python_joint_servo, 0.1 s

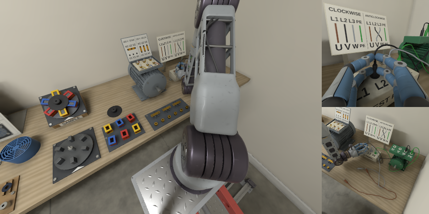R joints 40 53 124 -12 -88 88, 843 -390 90, 88 -47 1, -47 -88 4, 0, tips 19 -8 147, 18 7 147, -18 9 146, -18 -12 146. Torso joints 358. Base. Camera 294 148 524, 53 -35 -78, -55 -84 0
arm.servo_j([0.701, 0.926, 2.168, -0.209, -1.536, 1.537])
arm.gripper.move(0.000)
arm.move_thumb(0.019, -0.008, 0.147)
arm.move_index(0.018, 0.007, 0.147)
arm.move_middle(-0.018, 0.009, 0.146)
arm.move_ring(-0.018, -0.012, 0.146)
torso.move(0.358)
base.move(0.000, 0.000, 0.000)

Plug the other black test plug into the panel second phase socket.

arm.servo_j([0.698, 0.926, 2.168, -0.206, -1.538, 1.536])
arm.gripper.move(0.008)
arm.move_thumb(0.019, -0.018, 0.146)
arm.move_index(0.018, 0.017, 0.146)
arm.move_middle(-0.018, 0.018, 0.146)
arm.move_ring(-0.018, -0.017, 0.146)
